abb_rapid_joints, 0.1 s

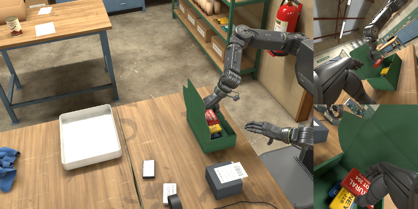R joints 106 17 -110 82 71 -62 73, 626 -21 916, 0 0 -100, 100 1 0, 51, tips 13 6 105, 18 69 105, 3 69 105, -10 69 102, -23 65 92. L joints 93 79 -99 121 118 -13 -28, 501 189 954, 35 -47 -81, -57 58 -58, 81, tips 13 20 98, 17 -98 100, 4 -99 100, -10 -100 97, -23 -94 81. Torso joints 616. Base. Camera 1092 974 1915, -16 -75 -64, -96 27 -6
T_ROB_R: MoveAbsJ [105.9,16.7,-110.1,82.3,71.1,-62.2,73.3], vmax, fine, tool0;
T_ROB_R: g_MoveTo 50.8;
T_ROB_R: Set_thumb [12.5,5.5,104.5];
T_ROB_R: Set_index [17.7,68.6,105.1];
T_ROB_R: Set_middle [3.3,69.2,105.3];
T_ROB_R: Set_ring [-9.9,69.1,101.6];
T_ROB_R: Set_little [-23.3,64.7,91.9];
T_ROB_L: MoveAbsJ [92.7,79.2,-99.5,121.1,117.5,-13.3,-28.3], vmax, fine, tool0;
T_ROB_L: g_MoveTo 80.6;
T_ROB_L: Set_thumb [12.6,20.3,98.2];
T_ROB_L: Set_index [17.1,-98.0,100.1];
T_ROB_L: Set_middle [3.5,-99.1,99.5];
T_ROB_L: Set_ring [-10.5,-99.9,96.6];
T_ROB_L: Set_little [-22.8,-94.1,81.1];
Set_torso [615.6];
Set_base [0.0,0.0,0.0];

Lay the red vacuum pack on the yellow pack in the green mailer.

T_ROB_R: MoveAbsJ [104.2,16.5,-111.1,82.3,69.1,-61.3,75.3], vmax, fine, tool0;
T_ROB_R: g_MoveTo 35.9;
T_ROB_R: Set_thumb [12.8,17.3,104.6];
T_ROB_R: Set_index [17.6,62.7,104.4];
T_ROB_R: Set_middle [3.3,65.4,104.3];
T_ROB_R: Set_ring [-9.6,67.0,101.3];
T_ROB_R: Set_little [-23.4,64.6,91.9];
T_ROB_L: MoveAbsJ [92.6,79.2,-99.5,121.1,117.5,-13.3,-28.4], vmax, fine, tool0;
T_ROB_L: Set_thumb [12.6,20.5,98.1];
T_ROB_L: Set_index [17.3,-101.1,97.8];
T_ROB_L: Set_ring [-10.5,-100.0,96.6];
T_ROB_L: Set_little [-23.5,-96.7,78.7];
Set_base [0.2,0.0,0.0];
